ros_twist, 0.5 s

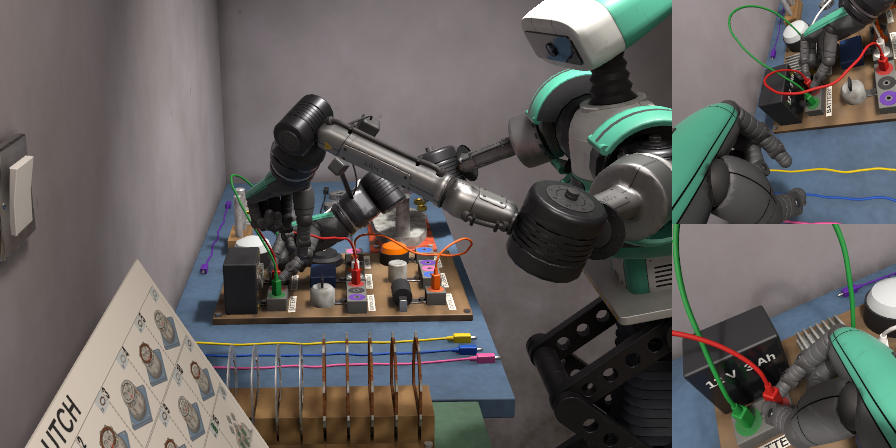R 600 37 46, 42 61 -68, 78 -62 -7, 0, tips 20 37 124, 16 57 124, 7 45 63, -10 43 56, -22 41 51. L 563 243 166, -8 -4 -100, -47 88 0, 11, tips 15 -28 124, 15 -65 125, 6 -44 74, -10 -40 66, -21 -39 59. Base. Camera 494 1531 591, 1 -96 -29, -100 0 -2

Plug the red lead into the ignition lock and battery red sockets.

right_twist: {linear: {x: 0.002, y: -0.007, z: 0.025}, angular: {x: 0.01, y: -0.03, z: -0.01}}
right_gripper: {position: 0.000}
right_thumb: {thumb_x: 0.003, thumb_y: -0.054, thumb_z: 0.023}
right_index: {index_x: -0.010, index_y: 0.053, index_z: 0.025}
right_middle: {middle_x: 0.000, middle_y: 0.000, middle_z: 0.000}
right_ring: {ring_x: 0.000, ring_y: 0.000, ring_z: 0.000}
right_little: {little_x: 0.000, little_y: 0.000, little_z: 0.000}
left_twist: {linear: {x: 0.000, y: 0.000, z: 0.000}, angular: {x: 0.00, y: 0.00, z: 0.00}}
left_gripper: {position: 0.011}
left_thumb: {thumb_x: 0.000, thumb_y: 0.000, thumb_z: 0.000}
left_index: {index_x: 0.000, index_y: 0.000, index_z: 0.000}
left_middle: {middle_x: 0.000, middle_y: 0.000, middle_z: 0.000}
left_ring: {ring_x: 0.000, ring_y: 0.000, ring_z: 0.000}
left_little: {little_x: 0.000, little_y: 0.000, little_z: 0.000}
cmd_vel: {linear: {x: 0.000, y: 0.000}, angular: {z: 0.000}}
